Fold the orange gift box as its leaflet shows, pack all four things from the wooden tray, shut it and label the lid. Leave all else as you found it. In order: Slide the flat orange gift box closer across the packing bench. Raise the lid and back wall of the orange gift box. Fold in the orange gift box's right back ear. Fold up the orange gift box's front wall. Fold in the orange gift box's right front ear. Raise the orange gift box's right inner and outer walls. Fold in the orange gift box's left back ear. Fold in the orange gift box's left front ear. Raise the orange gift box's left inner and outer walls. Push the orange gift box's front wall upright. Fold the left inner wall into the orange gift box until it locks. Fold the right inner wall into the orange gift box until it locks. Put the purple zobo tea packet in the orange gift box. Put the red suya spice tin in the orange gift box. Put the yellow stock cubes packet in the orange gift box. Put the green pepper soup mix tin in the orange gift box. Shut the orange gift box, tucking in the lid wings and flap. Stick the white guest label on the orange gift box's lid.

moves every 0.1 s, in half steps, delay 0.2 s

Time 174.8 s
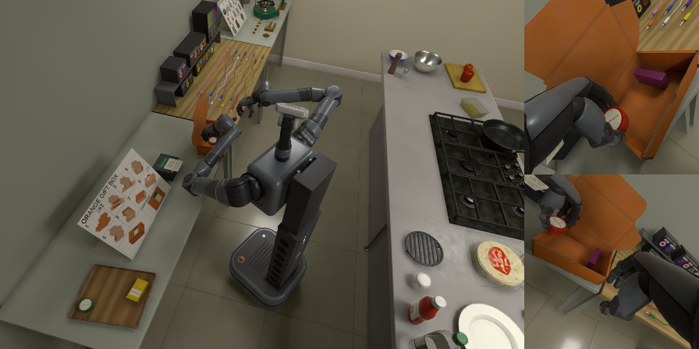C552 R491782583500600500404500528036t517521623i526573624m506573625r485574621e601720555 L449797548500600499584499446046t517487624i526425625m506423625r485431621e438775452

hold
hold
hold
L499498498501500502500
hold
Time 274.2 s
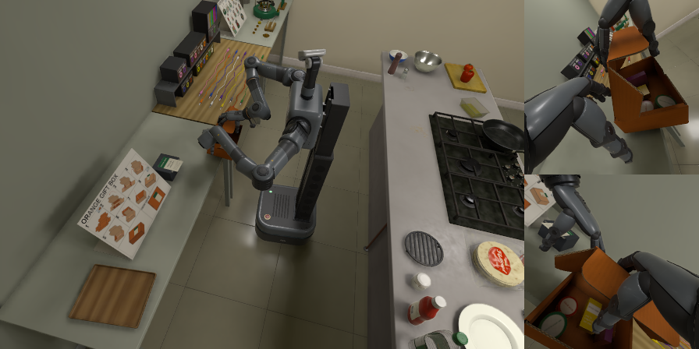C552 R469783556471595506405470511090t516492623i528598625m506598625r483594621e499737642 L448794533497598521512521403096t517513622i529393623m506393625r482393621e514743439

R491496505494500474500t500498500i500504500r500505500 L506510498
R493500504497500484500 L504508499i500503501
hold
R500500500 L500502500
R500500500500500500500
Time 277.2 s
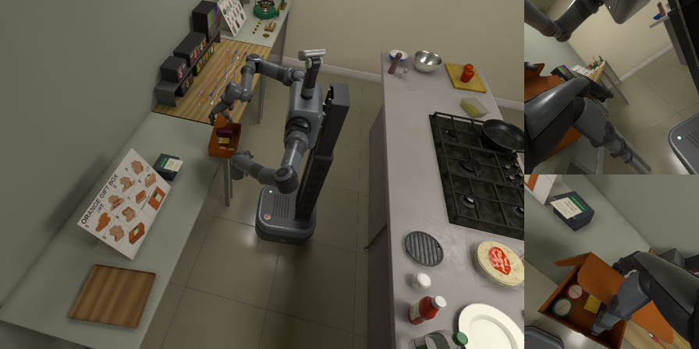C552 R460776558521598499403520512096t517490623i529603624m506603625r482603621e500735644 L501820522514590540485542411096t517513622i529398625m506393625r482393621e537737430

L500520571522480505500e511578507
L501516560518482503500e518572509
L500510534510490502500e514542504
L499504511
L498500501
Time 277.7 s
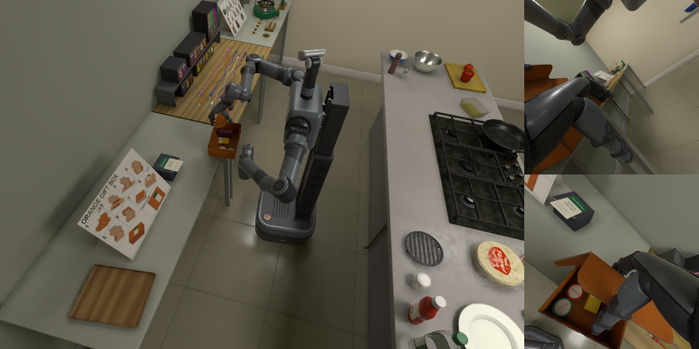C552 R460776558521598499403520512096t517490623i529603624m506603625r482603621e500735644 L502826543502581559498559419096t517513622i529398625m506393625r482393621e538757431

hold
Rt500501501
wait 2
L503498500
Rt500499500
L500498500
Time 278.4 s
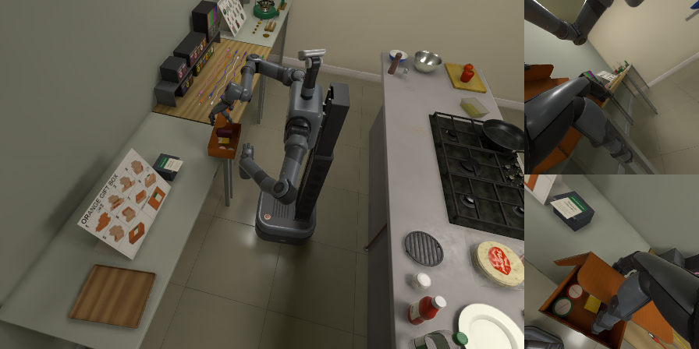C552 R460776558521598499403520512095t517491623i529603624m506603625r482603621e500735644 L502826544501580560499560420096t517513622i529398625m506393625r482393621e539759431

hold
hold
L483500501500498500500
L464500501
L456500503500498500500
R498500501 L456500503
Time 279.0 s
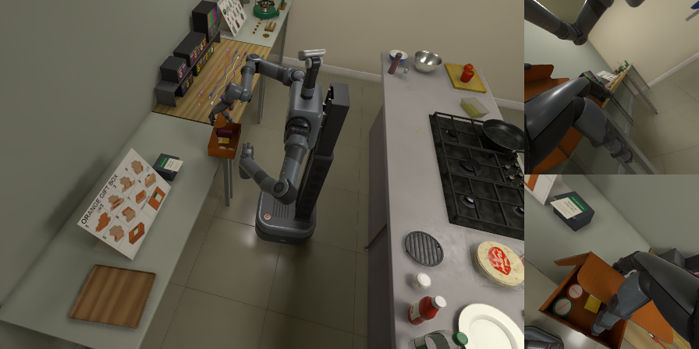C552 R460776558520598499403520512096t517490623i529603624m506603625r482603621e500735644 L500826544501580560499560420096t517513622i529398625m506393625r482393621e538759431

R488500505500502500500 L462500501500500500500
R478500505500504500500t500501501 L467500502501502502500
R474502506500504500500 L467500502501504502500e479510510
R471502506500504500500 L469500500500504500500
R471500506500504500500t500499500 L469498500500504500500
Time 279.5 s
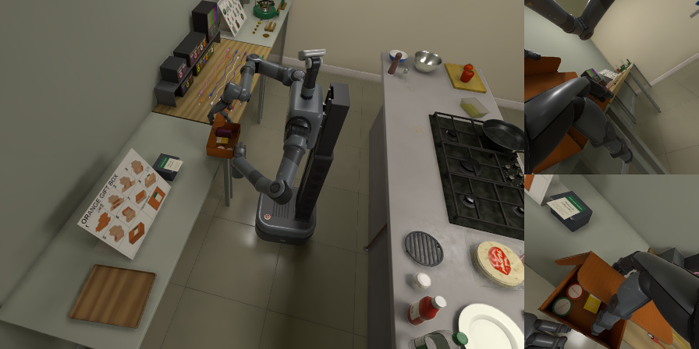C552 R458776559521598499403520514096t517491623i529603624m506603625r482603621e500735643 L490826545501580560499560420096t517513622i529398625m506393625r482393621e534763434

R472498508500504500500 L470498502500504500500
R474500506500504500500 L470500502500504500500
R475500505500504500500 L473500502500504500500
R484500503 L483500501
R494500502
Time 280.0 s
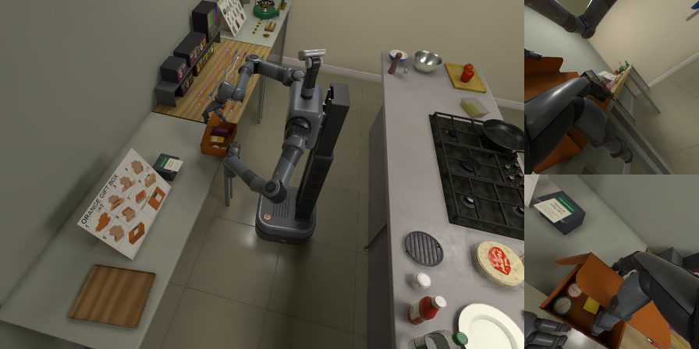C552 R451776560521598498404521517096t517490623i529603624m506603625r482603621e499735642 L481826545503580560495560420096t517513622i529398625m506393625r482393621e528766437

Rt500502501
hold
hold
Rt499500500
Rt500495499i500503500m500504500r500504500 L500500506500502500500
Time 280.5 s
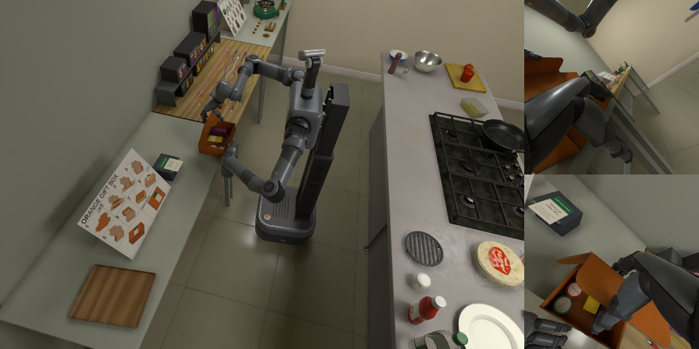C552 R449776561521598498404521518095t517492623i529603624m506603625r482603621e499735641 L479826545504580560495560420096t517513622i529398625m506393625r482393621e527767438

L500500518500506500500
R494500502t500496499 L492500522500506500500
R484500503500502500500i500501500 L480498514500504500500
R477500504t500499500 L475500505
R475500505t500501500 L474500504
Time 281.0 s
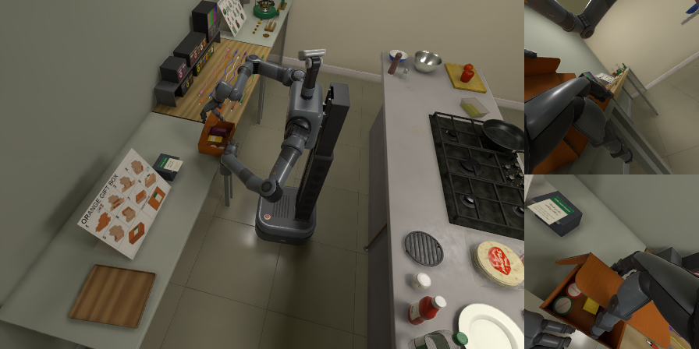C552 R448776561521598498404521519096t517487622i529604624m506607625r482607621e499735641 L478826549506580560492560421096t517513622i529398625m506393625r482393621e525769439

R475500505 L474500504e481502511
R477500507 L475498505
R483486504500502500500t500502501 L489496493500502500500
R496462501 L511490473
R513444494500500503500e502466499 L522484455498500501500
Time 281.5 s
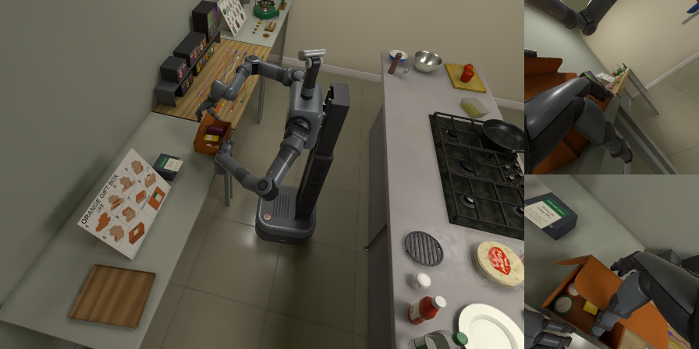C552 R441776563521598498404521519096t517486621i529606623m506607625r482607621e498735640 L472826550507580560491560421096t517513622i529398625m506393625r482393621e520770443

R532440486501500504500e503466500 L520480449497498500500
R550442479501502507500t500499500 L508476444497496500500
R566448470501502510500 L490472435496494501500e536470475
R575454465501504510500e502464493 L478464422493492501500e543474477
R576462462501504510500e507442489 L475458409492490499500e547476478
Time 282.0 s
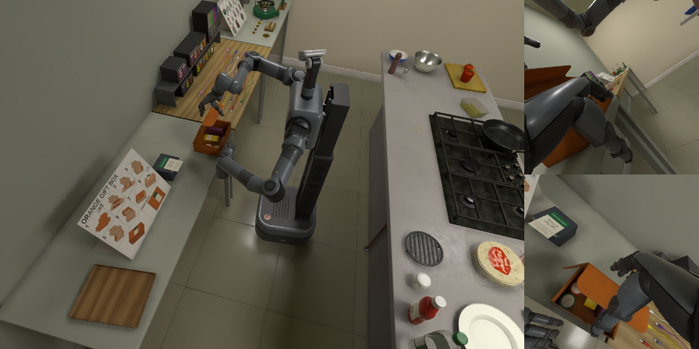C552 R449762559516599498404517521096t517488622i529606623m506607625r482607621e499728639 L474821536505581559492559419096t517513622i529398625m506393625r482393621e527763436

R568480463e510436487 L473454400492490499500e550480481
R557504468500500503500e504460486 L472454398492490499500e542484485
R546532471499500498500e496494485 L469456401490488498500e538484489
R538560473498500494500 L470458405490488498500e530492493
R526580478499500493500 L473462415492492499500e523490493
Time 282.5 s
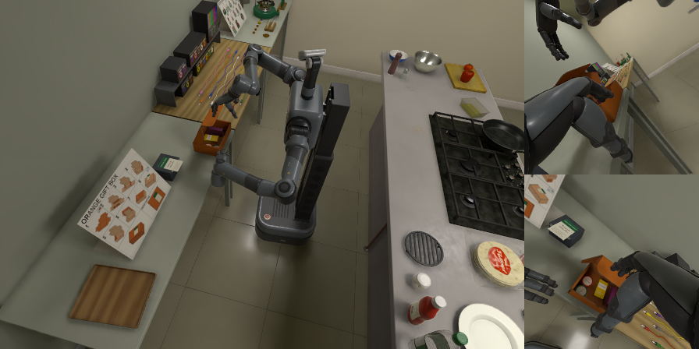C552 R467757550509600498403510523096t517487622i529606623m506607625r482607621e500716636 L467809510499585552501552415096t517513622i529398625m506393625r482393621e539757431

R510592484 L480470433494494500500e512500498
R492598494 L487480456496496501500e508510501
R476606502499500498500 L493492482e504510502
R470606507
R474600506
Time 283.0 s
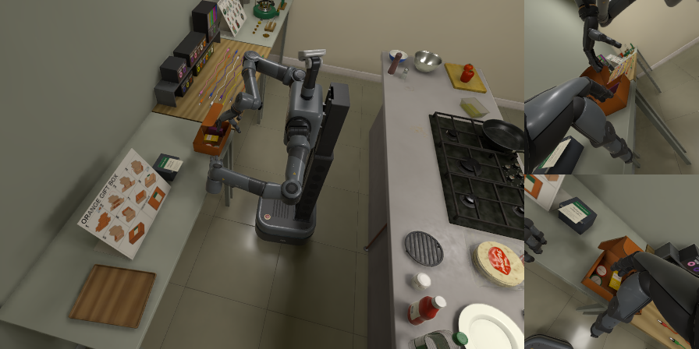C552 R470781545513599497404514523096t517487622i529606623m506607625r482607621e496725633 L461801492496588547507547412096t517513622i529398625m506393625r482393621e545756429

R483588504e496556498
R493572501
R500550500
R501522502
R501504502
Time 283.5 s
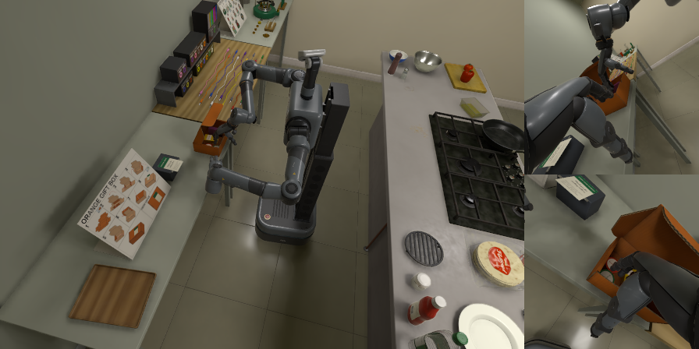C552 R465804546514599497404514523096t517487622i529606623m506607625r482607621e495739632 L461802492496588547506547412096t517513622i529398625m506393625r482393621e545756429

hold
hold
hold
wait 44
R503522503
R505542503
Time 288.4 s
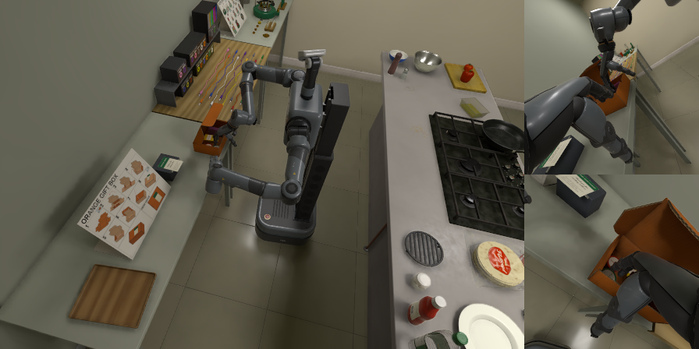C552 R465806546514599497404514523096t517487622i529606623m506607625r482607621e495740632 L461802492496588547506547412096t517513622i529398625m506393625r482393621e545756429

R505544503
R504536502500502500500
R497524503
R490512503
R485512504
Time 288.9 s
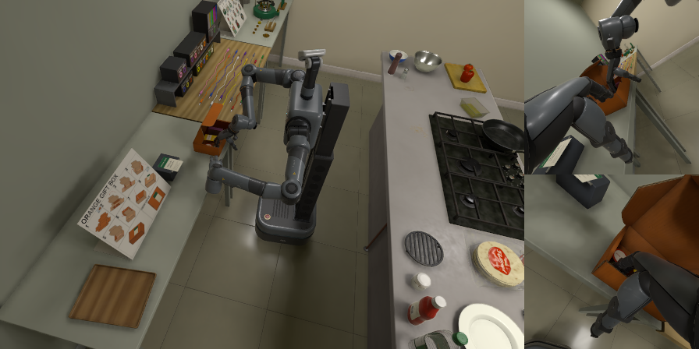C552 R465814547513599497404514524096t517487622i529606623m506606624r482607621e496745632 L461801492496588547506547412096t517513622i529398625m506393625r482393621e545756429

R480512507m500503500
R478512508m500505500e501496504
R481512508
R487512506m500507500
hold
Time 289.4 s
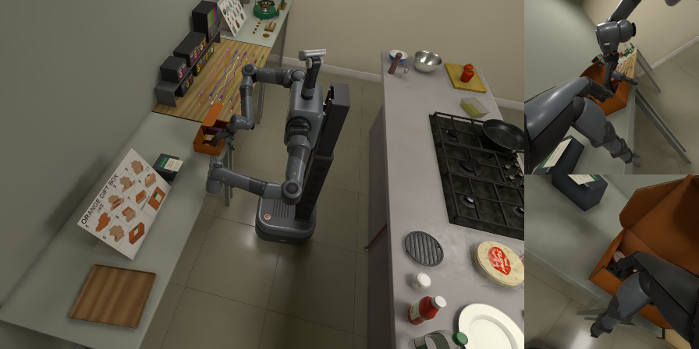C552 R461815548512599497404512523096t517487622i529606623m506603625r482607621e496744632 L461801492496588547506547412096t517513622i529398625m506393625r482393621e545756429

Rm500508500
hold
Rm500505500
hold
hold
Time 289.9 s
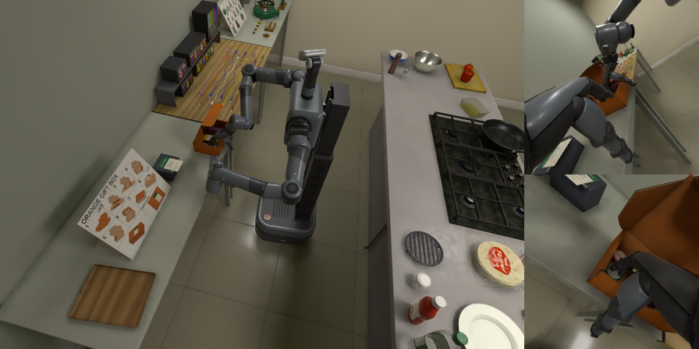C552 R460815548511599497404512524096t517487622i529606623m506609624r482607621e496744632 L461801492496588547506547412096t517513622i529398625m506393625r482393621e545756429

Rm500502500
hold
hold
Rm500501500
hold
hold
Rm500500501
hold
hold
Rm500500501
Rm500499501
hold
hold
hold
Rm500499501
hold
Rm500498502
hold
hold
R503512503m500498501
hold
hold
hold
Rm500497501
hold
hold
hold
Rm500497500
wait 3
Rm500496502
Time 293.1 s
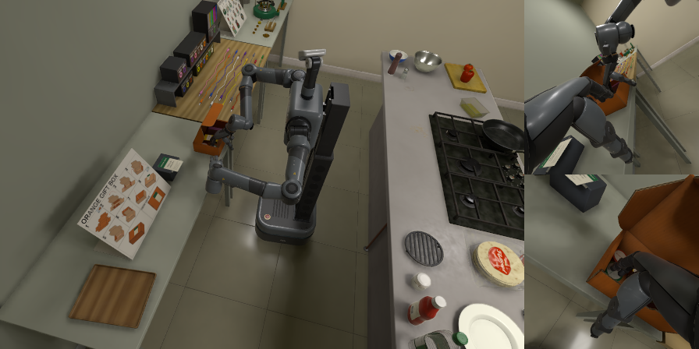C552 R460815548511599497403512523096t517487622i529606623m506608624r482607621e496744632 L461801492496588547506547412096t517513622i529398625m506393625r482393621e545756429

hold
hold
hold
hold
hold
hold
hold
hold
hold
Rm500495502
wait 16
Rm500495501
hold
hold
R508510509t500510502i499492502m500494501r500496500 L494496508495488497500t500496501i500502500m500504500r500504500
R510506515t500516502i499486501m500490500r501490500 L487490516488476495500t500491502i499507500m500509500r501510500
R509494514t500516501i499486501m500488500r501489500 L482484523481468493500t500489501i499509499m500512500r501512500
R508476506t500512500i499490500m500488500r501489500 L476482528477462491500t500487501i499507499m500512500r501512500
R512450505t500511500i499489500m500488500r501489500 L473482533475458489500t500488500i499507499m500512500r501512500e481384503
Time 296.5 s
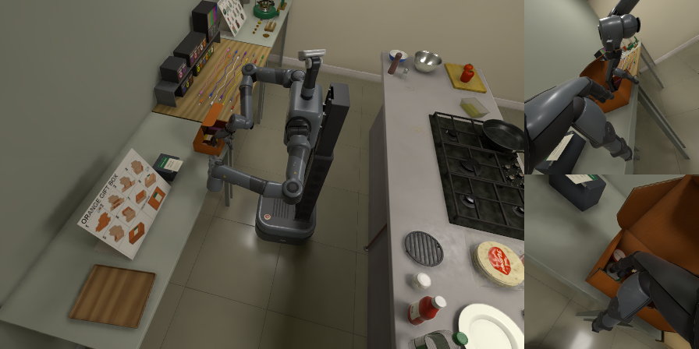C552 R461815549512599497404512524087t517496624i528597625m506602624r482602621e496744633 L460801493494590542515543411092t517509623i528403626m506397625r482398621e546752429

R521434506t500513500i499490500m500488500r501489500 L471482537477456491500t500488500i499511500m500512500r501512500e469366516
R522436505t500514500i499490500m500488500r501489500 L471486537482456491500t500488500i499511500m500512500r501512500e466402521
R521446506t500511500i499489500m500488500r501489500 L469488534491458492500t500489500i499512500m500512500r501512500e473466512
R508468512487492506500t500503500i499493500m500488500r501488500 L463494539502458493500t500490500i499511500m500512500r501512500e476528499
R494494521470478515500t500502500i499494500m500495500r500495500 L459502548513458494500t500491500i499505500m500505500r500505500
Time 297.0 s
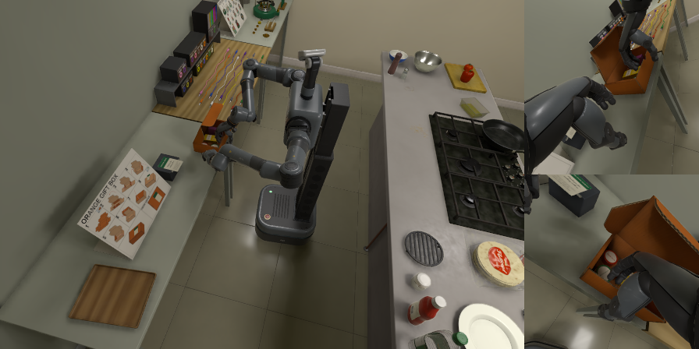C552 R466801551513599497404514524044t517519624i526578625m506580625r484582621e497737637 L452796502492598518556519419051t517487624i527420625m506419625r484420621e539725431

R486514536453466522500t500499500i500498500r501494499 L460504555520458496500t500498500i500504500m500505500r500504500
R482520550441458526500t500507499i500494499m500499500 L463506552523460496500t500497500
R486516561439468533500t500502500i500499500m500497500r500497500 L471504543524464498500t500498499i500503499m500502499
R494510568442486536500t500506499i500496499m500498500e638562598 L479504534527466498500t500499500i500501500m500501500
R506508566450502534500t500499500i500501500m500499500e632564569 L484500524528468500500t500499500
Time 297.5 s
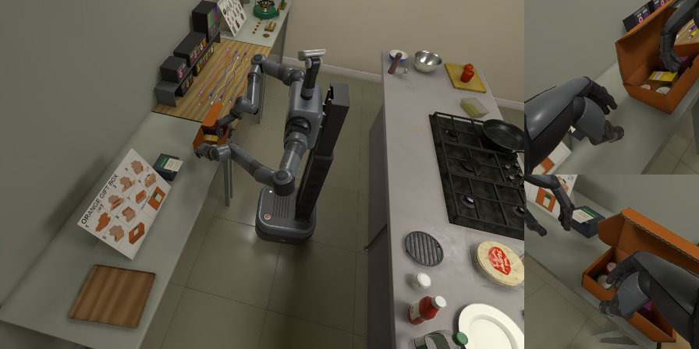C552 R463800557503594467400503498033t517523624i526570625m506573625r485571621e513743660 L442796514490596527580523445034t517479624i526429625m506429625r485429621e535742430

R515506564459522529500 L489500517527470501500
R517502564464536525500 L493500516527472501500
R519498565468548527500 L496498517528470502500
R521494568472562532500e608590485 L497492518533464501500
R523488564474574535500e587594466 L501490520536460499500
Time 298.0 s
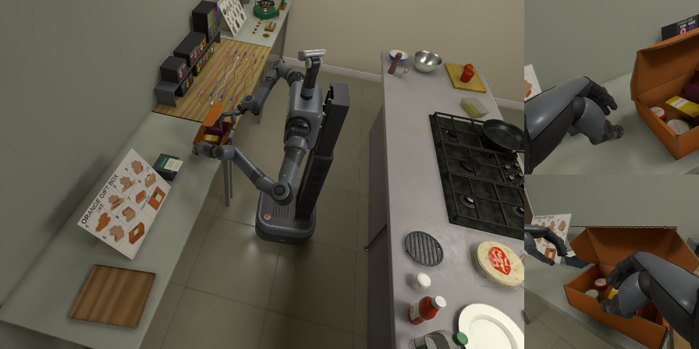C552 R463800573472569433404473512029t517524623i526569625m506571625r485571621e547762677 L438796522481587546592532478031t517477624i526430625m506430625r485430621e538768434

R524484556477578535500e560604444 L504484520536458499500
R521482550481578530500e538604431 L508478519533456498500
R513476547483570520500 L514468520531456497500
R499464548484558503500 L517462520530456495500
R480444556479542478500 L518460519528458492500
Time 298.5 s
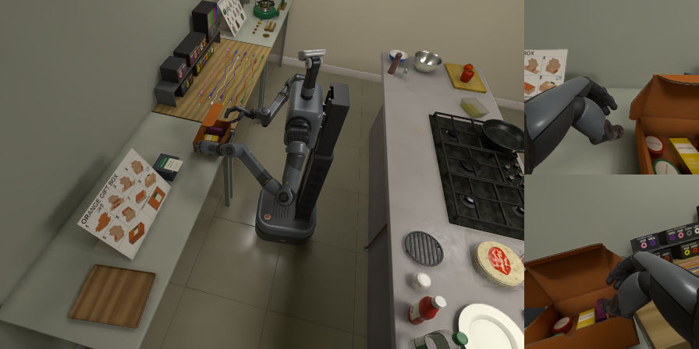C552 R467795590418540458443458571030t517524623i526570625m506571625r485570621e568787667 L438791527461570560592531524031t517477624i526430625m506430625r485430621e548797453

R467434557476526463500e463526469 L520462517525464492500
R466440547478512458500e447514477 L517466514519470494500
R475456529483504467500e449510480 L511476509513478497500
R489478512491502484500
L501498502
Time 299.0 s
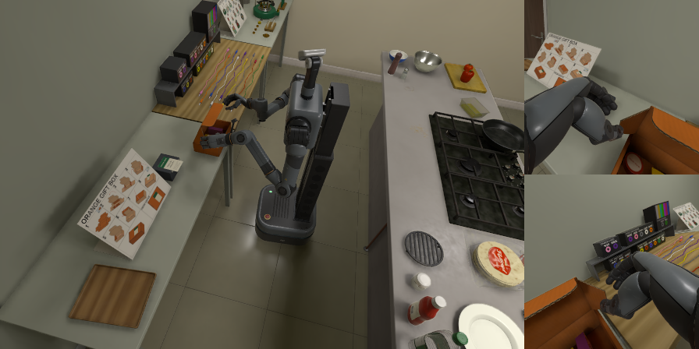C552 R462781605417551479465481592030t517524623i526570625m506571625r485570621e562798656 L442780531443558558578515561031t517477624i526430625m506430625r485430621e549810476

hold
hold
R479514494499502498500 L484512516499500498500
R459526485 L469526529500498497500
R450532482499502498500 L463532534500498497500
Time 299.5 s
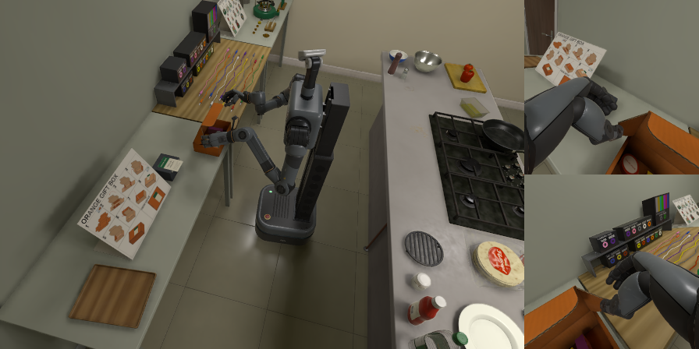C552 R461778607421556477464487593030t517524623i526570625m506571625r485570621e558798654 L443779532441556557575513565031t517477624i526430625m506430625r485430621e548811479

R456528482499502498500 L466530531e476500515
R475516489 L481516518
L495504504
R502500499 L503498500
hold
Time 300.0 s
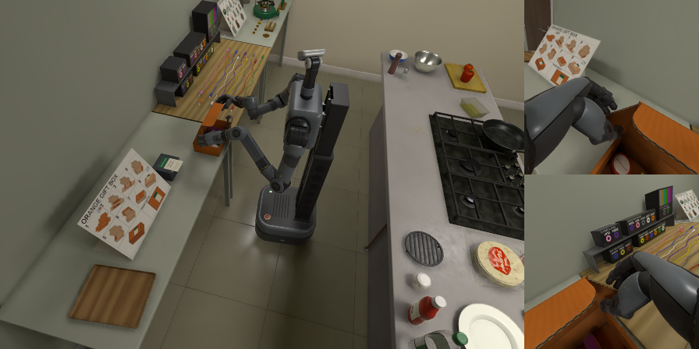C552 R450785603421557478466489593030t517524623i526570625m506571625r485570621e551800649 L435786539441558557575512566031t517477624i526430625m506430625r485430621e543811483

Rt500502500i500497500m500497500r500497500 Lt500497500i500504500m500503500r500503500
Rt500504500i500495500m500495500r500495500 Lt500495500i499506500m500505500r500505500
Rt500504500m500495500r500494500 Lt499495500i499506500m500505500r500505500
Rt500504500i500495500m500495500r501494500 Lt499495500i499506500m500506500r500505500
Rt500503500i500495500m500495500r501494500 Lt500496500i499506500m500506500r500505500
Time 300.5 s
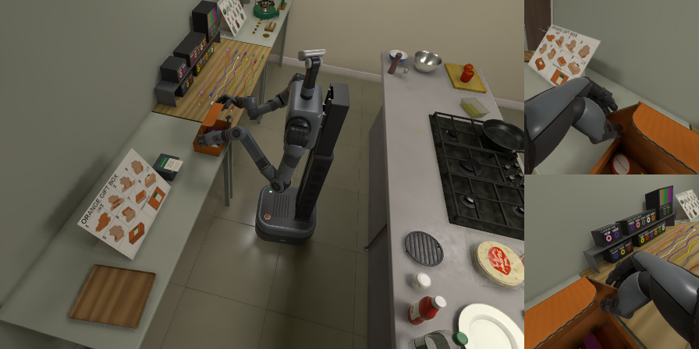C552 R450785603421557478466489593025t517526623i525567625m506568625r486568621e551801649 L435786539441557557575512566025t517474624i525433625m506433625r486433621e543811483

Rt500503500i500495500m500495500r501494500 Lt500495500i499506500m500506500r500505500
Rt500504500i500495500m500495500r501494500 Lt500495500i499507500m500506500r500505500
Rt500504500i500495500m500495500r501494500 Lt500495500i499507500m500506500r500505500
Rt499504500i499495500m500495500r500499499 Lt500495500i499506499m500501499r500505500
Rt499504500i499494500m500495500 Lt500495500m500499499r500505500
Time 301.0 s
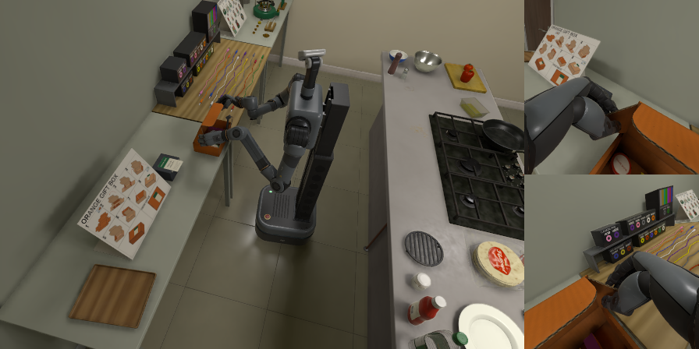C552 R450785603421557478466489593011t517532623i525559625m506559625r486558622e551800649 L435786539441557557575512566007t517466624i524444625m506443625r486441621e543811483

Rt500504500i500495500m500495500 Lt500495500r500505500
Rt500505500m500499500r500501500 Lt501490496i499508497m500504499r501507500
Rt500501499m500499499 Lt503479491i499515494m500508497r500504498
Rt501512496i499492497m500496498r500499500 Lt503478490i499516493m500508497r500505498
Rt503522490i499485493m500492496r500498499 Li499514494m500505498
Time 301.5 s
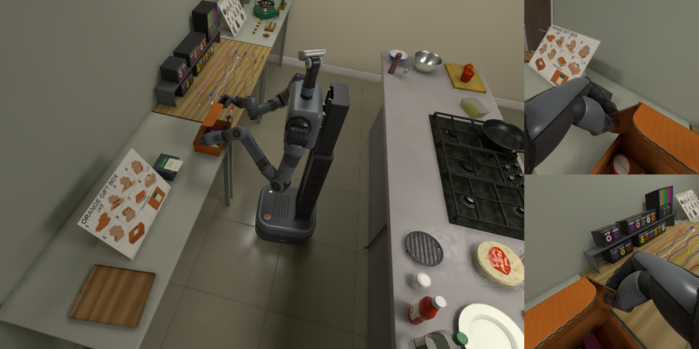C552 R450785603421557478466489593001t517536624i524553625m506554625r486557621e551800649 L435786539441558557575512566000t517462624i524447625m506444624r487447622e543811483

Rt504529486i499482491m500491495r500497499 Lt504475489i499515493m500505498
Rr500497499 Lt504473487i499517492m500506497r500505498
Ri499482491m500491495 Lt504471486i499518491m500507497
Rt505527487
Lt505472486
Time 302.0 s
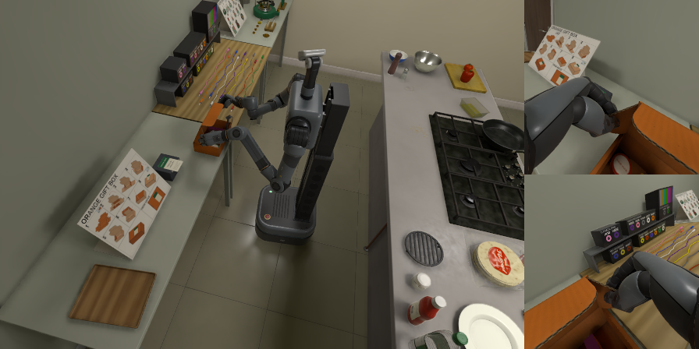C552 R450785603421557478466489593000t516539623i524552625m506553624r487555620e551800649 L435786539441558556574512566000t516462623i524449624m506446624r487448621e543811483

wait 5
Le483486467
L500498500e466472435
L499498498502500499500e458462426
Le458456428
L500498500e457450431
Le459446436
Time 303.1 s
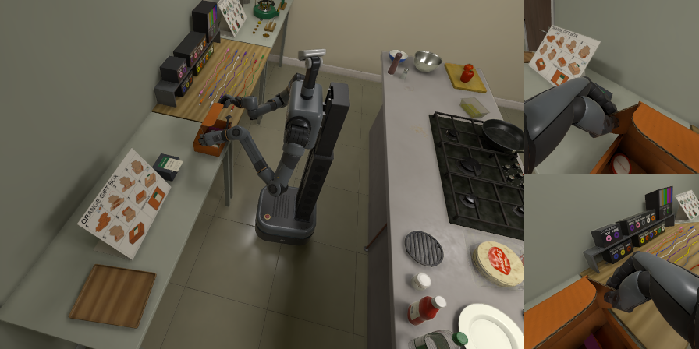C552 R450785603421557478466489593000t516539623i524552625m506553624r487555620e551800649 L435786539441558556574512566000t516462623i524449624m506446624r487448621e537806472

Le459442443
R500500500 L500498500e460438447
Le461434454
Le462432459
Le465430464
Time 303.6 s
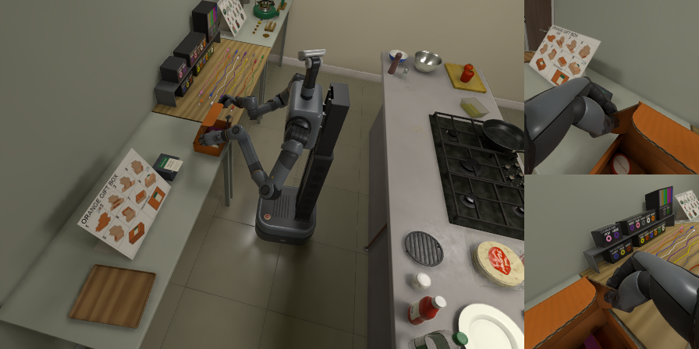C552 R450785603421557478466489593000t516539623i524552625m506553624r487555620e551800649 L435786539441558556574512566000t516462623i524449624m506446624r487448621e526791456

R500500500500502500500 L501496502e465432472
R491494492498510494500e467502476 L498492513502488493500e455468509
R482490479492522488500e432508445 L494488526501476486500e442510555
R480494467492530491500e428510427 L498494538504470489500e444534579
R488500461494532500500e447514419 L506502542506466498500e451532581
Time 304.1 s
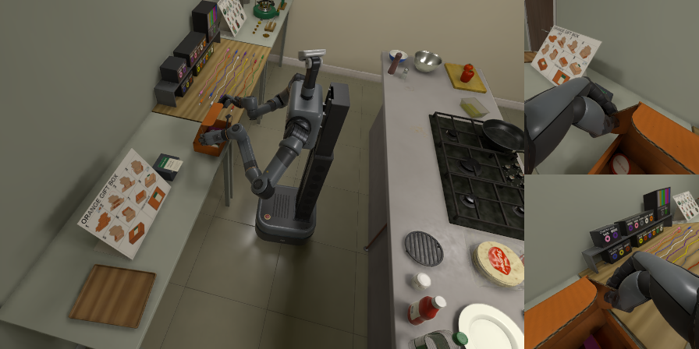C552 R450784602421558481469490594000t516539622i524552625m506553624r487555620e548801647 L435785540440559554572510569000t516461623i524449625m506447624r487449621e515776449

R497502469497522503500t505526488i498479490m500492496r500499500e474512441 L512502532505476503500e467518557
Re492506472 Le485506523
R501500492498500501500 L506498510t503473487i498521491m500503498r500501500
Rt502525488i498478490m500493497r500499500
hold
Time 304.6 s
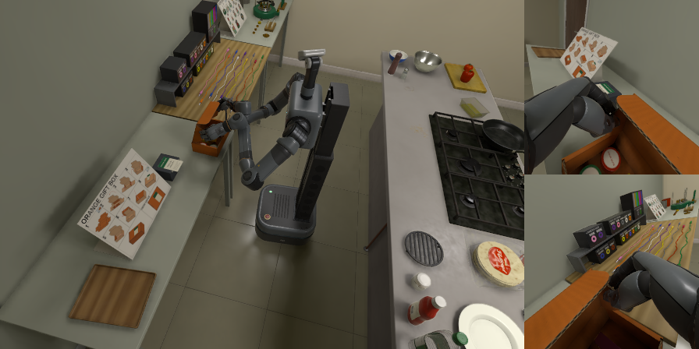C552 R447784597420560496491494599000t519540622i524556626m506552624r487553619e537803632 L435785546430559541554506584000t518461623i524445626m506448623r487453619e505781464

R499502493501496502500 L504502507t502475488i498522490m500504498r500501500
R511512491505498512500i498477489r500499500e524510503 L514512504503504510500e520516493
R524524488508498525500e552520503 L528524502505506525500e547534484
R532534486507496530500e570524506 L536532499507508530500e563540478
R534538487509494529500e574520510 L536534496507508530500e566538476
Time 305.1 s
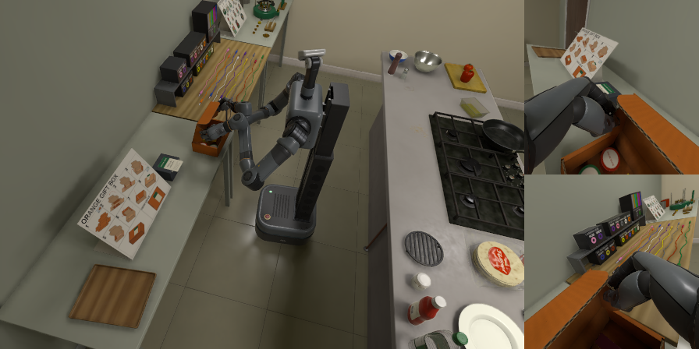C552 R448784597418556497492493599000t518540623i524555626m506552624r487552619e539804632 L436785545428556541554507584000t518460623i524444626m506448623r488454620e506782463

R531540490508494525500e564510520 L533538496504510526500e564532480
R528540492507492520500 L527538495501510520500e561526482
R518530493 L517528499500508513500e541516489
R506516495t501525489i498477490r500499500 L508512504
R499508496502496499500
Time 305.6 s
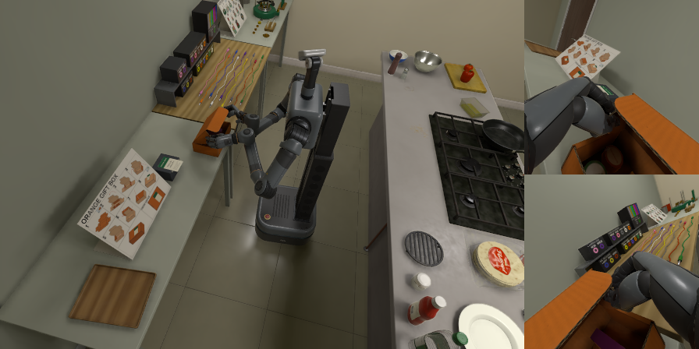C552 R456792595406534499493484598000t518540623i524555625m506552624r487552619e556808636 L444793543419535547555516582000t518460623i524445626m506448623r488454619e522791458

R499508496
hold
hold
Rt501521491i499482492m500495497r500499500 Lt501476489i498521491m500503499r500501500
Rt500508497i499493497m500498499 Lt500481492i499518493m500501500
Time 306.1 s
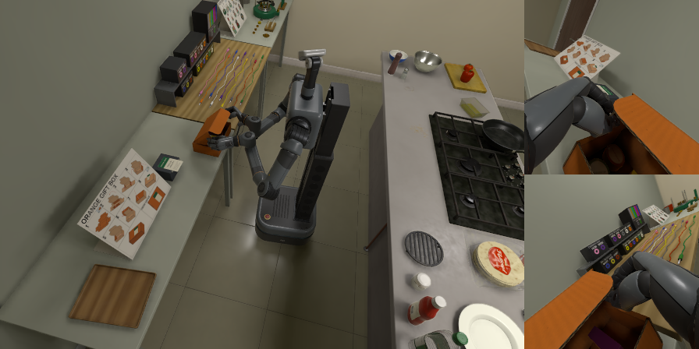C552 R457793595405532498492483598000t518539623i524555626m506552624r487551619e557808637 L445795542418532548555517582000t518461623i524445626m506448623r488454619e524792457

Rt500499500i500501500m500501500r500501500 Lt500484494i499516494r500500501
Ri500501500m500501500r500502500 Lt499486495i499515494m500500499
Rt500498500i500501500m500502500r500503500 L500502506499502498500t499487495i499514495m500499500
Rt499498500i500501500m500502500r500503500 L501502504t499488495i499512495m500501499
Rt499495500i500503499m500505500r499506500 Lt499488496
Rt499490500i501509498m500511500r499512501 Lt499488496i499511496
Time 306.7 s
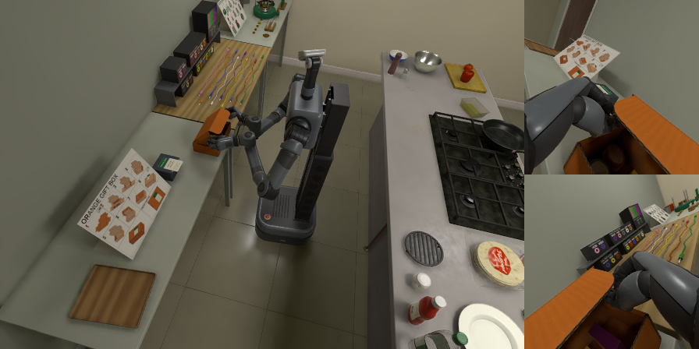C552 R457794595406533498492483598004t518537623i525560626m506555625r487552619e557808637 L445795543419532548555517582000t517463624i524446626m506447623r488455620e524792457

Rt499485500i502517498m500515500r499511501 Lr500499500
Rt500483500i502518497m500516500r499513501 Lt499488496i499510496
Rt500484500i501514499m500514500r499514501
Rt500491500i500505500m500510500r499512501
Ri500500501r499510500 Lt499488496m500499501
